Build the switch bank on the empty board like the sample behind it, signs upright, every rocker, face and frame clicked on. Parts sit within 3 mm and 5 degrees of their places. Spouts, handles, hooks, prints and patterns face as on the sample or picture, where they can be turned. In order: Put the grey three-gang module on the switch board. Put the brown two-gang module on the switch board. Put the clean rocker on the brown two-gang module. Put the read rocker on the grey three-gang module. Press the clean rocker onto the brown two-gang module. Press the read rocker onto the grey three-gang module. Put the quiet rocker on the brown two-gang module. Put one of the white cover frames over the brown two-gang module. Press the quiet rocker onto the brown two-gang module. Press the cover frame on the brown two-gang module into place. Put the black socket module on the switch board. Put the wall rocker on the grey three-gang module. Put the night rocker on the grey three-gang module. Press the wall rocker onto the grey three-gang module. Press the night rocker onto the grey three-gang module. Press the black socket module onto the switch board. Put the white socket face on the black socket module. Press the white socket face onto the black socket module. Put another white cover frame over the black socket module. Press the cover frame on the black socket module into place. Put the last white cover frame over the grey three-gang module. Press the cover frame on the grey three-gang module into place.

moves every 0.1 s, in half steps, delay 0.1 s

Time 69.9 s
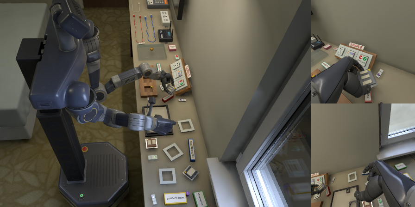C549 R528751444506568573596516477040t515509624i516585625m506544574r490540566l478539560e464767454 L539801548542587475449500414030t515484624i515422625m506455562r490458556l478458551e432777510

R498534506494464498500 L431500559502464505500e455506530
R498532506494464498500 L433498558500464504500e470500499
R498532506495464496500e505514465 L433502558500464504500e491492456
R498534506495464496500e495522451 L429510557500462504500e502486439
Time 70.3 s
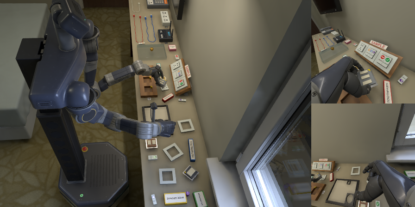C549 R527759446487571569599514504040t515509624i516585625m506544574r490540566l478539560e465769449 L525800562545589488475500403030t515484624i515422625m506455562r490458556l478458551e426777509

R499536504495464496500e493520450 L433516554500464504500e505484446
R498534506495464496500e497514456 L436522551500466504500e507486460
R496534509495464496500e500512461 L443528549500470504500e509490471
R496534509496464494500e501510464 L452532542500474504500e510494480
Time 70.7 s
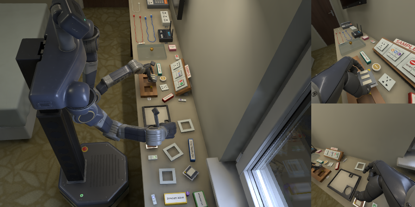C549 R526767447471574560594512531040t515509624i516585625m506544574r490540566l478539560e465772439 L511805574544590500500500400030t515484624i515422625m506455562r490458556l478458551e427774499

R496534509498464495500e502506467 L465524530501480503500e507496488
R497534507498464495500e506504468 L478516517502488501500
R497534507498464495500e507502471 L488508508
R496534509498464495500e508500473
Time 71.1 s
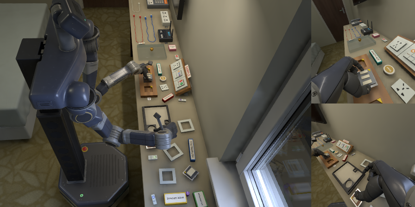C549 R526775448458577549582509556040t515509624i516585625m506544574r490540566l478539560e466773432 L506809579543590505510501401030t515484624i515422625m506455562r490458556l478458551e428773497

R496534509498464493500e509500476
R495534509498464493500e511498476
R495534509498464493500e512496479
R496534509498464493500e513496482
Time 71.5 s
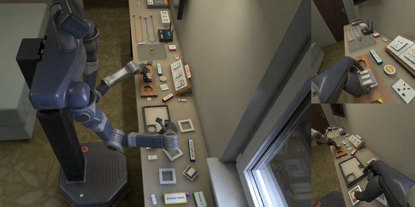C549 R525783450450579534564507577040t515509624i516585625m506544574r490540566l478539560e468773427 L506809579543590505510501401030t515484624i515422625m506455562r490458556l478458551e428773497

R496534509498464493500e515494482
R495534509501464492500e516494485
R495534509501464492500e517492489
R495534509500464494500e518492492
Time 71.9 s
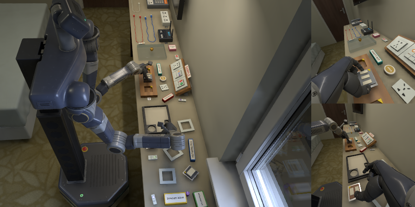C549 R524791451447582519540504592040t515509624i516585625m506544574r490540566l478539560e471772424 L506809579543590505510501401030t515484624i515422625m506455562r490458556l478458551e428773497

R495534509500464494500e520490493
R495534509503464493500
R494534511503464493500
R492534510502464494500
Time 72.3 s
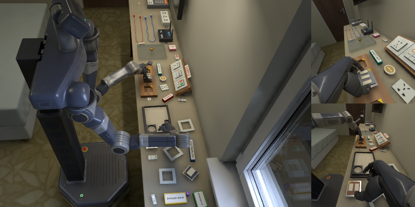C549 R523799453447585506513502599040t515509624i516585625m506544574r490540566l478539560e475770423 L506809579543590505510501401030t515484624i515422625m506455562r490458556l478458551e428773497

R493530508502466494500
R495524507502472494500
R496518505501480496500
R497512503501488498500
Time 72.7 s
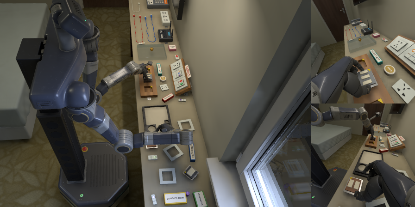C549 R522805454450586495492500600040t515509624i516585625m506544574r490540566l478539560e478768423 L506809579543590505510501401030t515484624i515422625m506455562r490458556l478458551e428773497

R497504501501494498500
hold
hold
hold
hold
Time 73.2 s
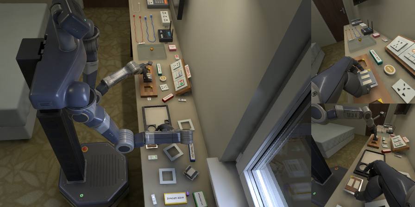C549 R522806454450587494489500599040t515509624i516585625m506544574r490540566l478539560e479767423 L506809579543590505510501401030t515484624i515422625m506455562r490458556l478458551e428773497

hold
hold
R496498499
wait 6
R492508499 L496502500499498497500
R485522499 L496508500497498497500
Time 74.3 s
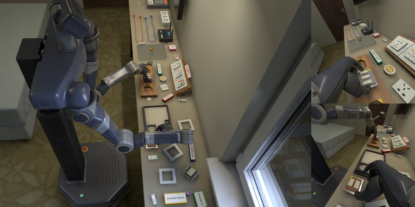C549 R522806454450587494489500599040t515509624i516585625m506544574r490540566l478539560e478768423 L506809579543590505510501401030t515484624i515422625m506455562r490458556l478458551e428773496

R477536498500502500500 L496510499
R474542496 L498508499
R475538497 L500506500501500498500
R481532499 L502506501
